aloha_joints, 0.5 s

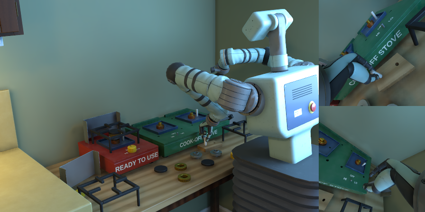R joints 96 52 -64 121 116 -135 155, 468 -101 273, 0 0 -100, 94 -34 0, 13, tips 13 21 104, 13 58 105, 5 36 62. L joints 108 26 -116 117 66 -83 157, 428 9 54, 4 0 -100, -100 0 -4, 0, tips 13 -31 104, 13 -50 105, 5 -37 56. Torso joints 227. Base. Camera -732 1233 724, 74 -61 -28, -64 -77 -4
[1.885, 0.451, -2.021, 2.037, 1.159, -1.455, 2.746, 0.00, 0.013, -0.031, 0.104, 0.013, -0.050, 0.105, 0.005, -0.037, 0.056, 1.668, 0.901, -1.115, 2.120, 2.021, -2.363, 2.702, 0.17, 0.013, 0.021, 0.104, 0.013, 0.058, 0.105, 0.005, 0.036, 0.062, 0.227, 0.000, 0.000, 0.000]

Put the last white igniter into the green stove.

[2.030, 0.560, -1.949, 2.115, 1.314, -1.423, 2.634, 0.00, 0.015, -0.042, 0.100, 0.015, -0.040, 0.102, 0.005, -0.038, 0.053, 1.708, 0.917, -1.164, 2.120, 1.998, -2.297, 2.674, 0.17, 0.013, 0.020, 0.105, 0.013, 0.058, 0.105, 0.005, 0.036, 0.062, 0.227, 0.000, 0.000, 0.000]
